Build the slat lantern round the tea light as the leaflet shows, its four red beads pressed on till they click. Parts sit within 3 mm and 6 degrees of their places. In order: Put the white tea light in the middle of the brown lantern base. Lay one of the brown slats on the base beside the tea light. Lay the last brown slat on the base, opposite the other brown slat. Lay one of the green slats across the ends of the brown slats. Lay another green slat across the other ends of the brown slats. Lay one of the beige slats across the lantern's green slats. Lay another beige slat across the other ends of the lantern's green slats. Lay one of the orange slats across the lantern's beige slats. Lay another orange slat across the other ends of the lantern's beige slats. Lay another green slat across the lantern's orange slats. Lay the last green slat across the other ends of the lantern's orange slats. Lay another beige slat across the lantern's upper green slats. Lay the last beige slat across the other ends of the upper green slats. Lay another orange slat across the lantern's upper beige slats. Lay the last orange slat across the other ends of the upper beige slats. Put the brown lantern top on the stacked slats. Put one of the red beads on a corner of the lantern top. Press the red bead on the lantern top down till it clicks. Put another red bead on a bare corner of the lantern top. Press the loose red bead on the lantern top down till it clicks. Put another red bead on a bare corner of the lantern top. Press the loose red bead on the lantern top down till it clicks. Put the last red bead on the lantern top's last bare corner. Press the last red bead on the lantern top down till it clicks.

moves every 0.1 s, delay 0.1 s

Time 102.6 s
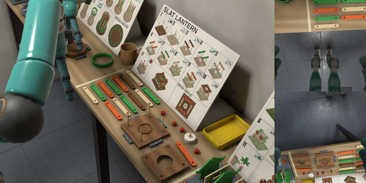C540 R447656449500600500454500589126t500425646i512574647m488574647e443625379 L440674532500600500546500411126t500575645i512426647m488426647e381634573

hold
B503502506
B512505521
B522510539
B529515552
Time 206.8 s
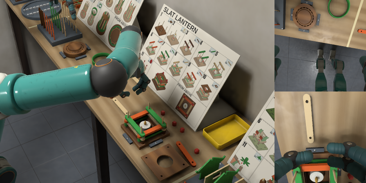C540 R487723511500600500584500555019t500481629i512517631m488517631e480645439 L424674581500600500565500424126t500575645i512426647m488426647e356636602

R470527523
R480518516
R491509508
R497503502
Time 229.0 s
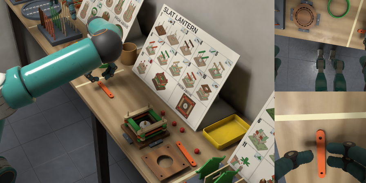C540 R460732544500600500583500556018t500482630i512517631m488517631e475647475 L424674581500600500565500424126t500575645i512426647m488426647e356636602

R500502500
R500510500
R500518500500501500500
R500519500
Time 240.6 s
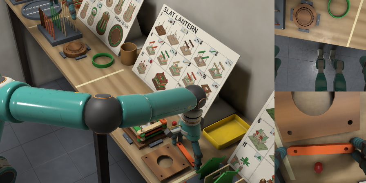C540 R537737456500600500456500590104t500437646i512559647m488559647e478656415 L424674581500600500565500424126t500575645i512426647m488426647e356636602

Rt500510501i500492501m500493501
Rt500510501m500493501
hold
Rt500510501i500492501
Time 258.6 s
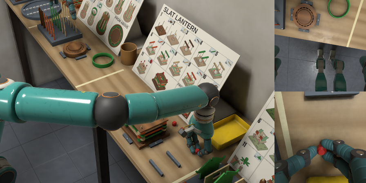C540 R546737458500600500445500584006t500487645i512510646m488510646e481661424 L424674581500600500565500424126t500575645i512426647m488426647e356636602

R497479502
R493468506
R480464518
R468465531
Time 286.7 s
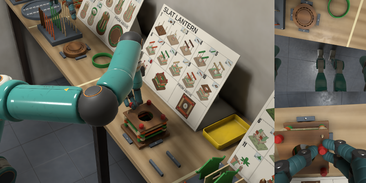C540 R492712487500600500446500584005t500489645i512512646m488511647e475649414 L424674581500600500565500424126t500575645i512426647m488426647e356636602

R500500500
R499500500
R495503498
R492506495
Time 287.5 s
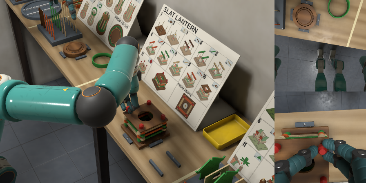C540 R490716486500600500446500584005t500489645i512512646m488511647e475648412 L424674581500600500565500424126t500575645i512426647m488426647e356636602

hold
hold
R500500500
hold
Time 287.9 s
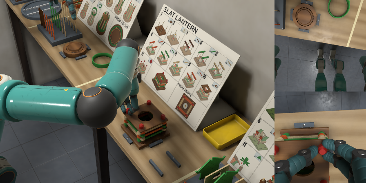C540 R490717486500600500446500584005t500489645i512512646m488511647e475648412 L424674581500600500565500424126t500575645i512426647m488426647e356636602

Rt500505498i500496499
Rt500502500i500499500m500499500
Rt500499500i500501500m500501500
Rt500498500i500502500m500502500
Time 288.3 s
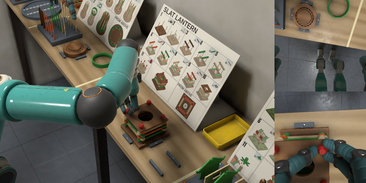C540 R490717486500600500445500584007t500488646i512512647m488511647e475648412 L424674581500600500565500424126t500575645i512426647m488426647e356636602

Rt500497500i500503500m500504500
Rt500496500i500505500m500505500
Rt500493500i500508500m500508500
Ri500505500m500505500
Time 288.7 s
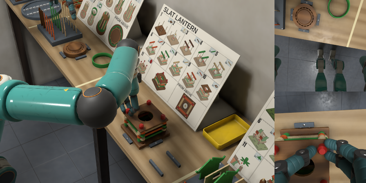C540 R490717486500600500446500584016t500484646i512517647m488516647e475648412 L424674581500600500565500424126t500575645i512426647m488426647e356636602

Ri500502500
hold
hold
hold
R500491500
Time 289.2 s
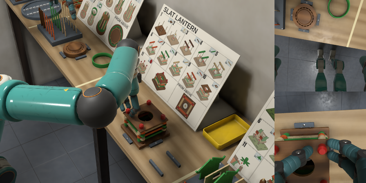C540 R490717486500600500445500584022t500480646i512519647m488519647e475648412 L424674581500600500565500424126t500575645i512426647m488426647e356636602

R499484502
R494487509
R489495517
R491502513
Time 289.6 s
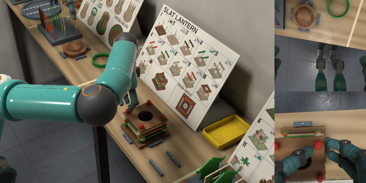C540 R486713490500600500445499584022t500480646i512519647m488519647e476647415 L424674581500600500565500424126t500575645i512426647m488426647e356636602

R497506505
R500507500
R500509499
R500512500
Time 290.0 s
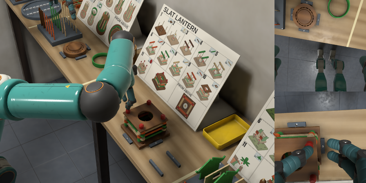C540 R486714491500600500446500584021t500481645i512519647m488519647e476648416 L423674581500600500565500424126t500575645i512426647m488426647e356636602

R500514500
hold
hold
Rt500498502
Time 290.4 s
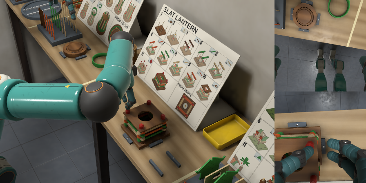C540 R486714491501600499446501584021t500481644i512519647m488519647e476648417 L423674581500600500565500424126t500575645i512426647m488426647e356636602

hold
R500511500t500492503i500505500m500505500
R500502500t500481503i500514500m500514500
R500490499t500478503
R505475490t500478501
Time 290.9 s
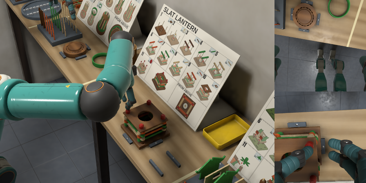C540 R486713491500600499445501584044t500468647i512529647m488529647e476648417 L424674582500600499565500424126t500575645i512426647m488426647e356636602

R508464480t500494499
R511464473t500503499
R513469471t500507499
R511478477
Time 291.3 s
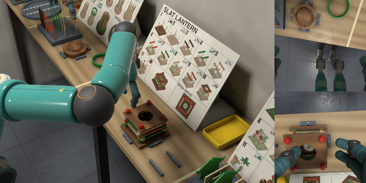C540 R491698480500600501446499584053t500463646i512533647m488533647e471645408 L424674581500600500565500424126t500575645i512426647m488426647e356636602

R506486485
R503494493
hold
hold
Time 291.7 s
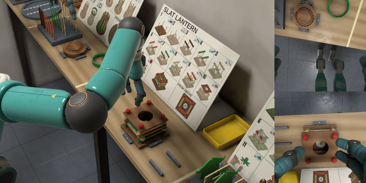C540 R493694476500600501446499584050t500466645i512533647m488533647e470645405 L424674581500600500565500424126t500575645i512426647m488426647e356636602

R500500500
hold
hold
hold
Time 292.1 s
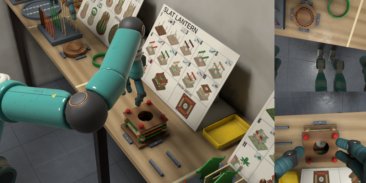C540 R493694476500600500446500584050t500466645i512533647m488533647e470645405 L424674581500600500565500424126t500575645i512426647m488426647e356636602

hold
hold
hold
hold
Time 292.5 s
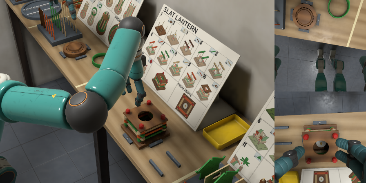C540 R493694476500600500446500584050t500466645i512533647m488533647e470645405 L424674581500600500565500424126t500575645i512426647m488426647e356636602

done
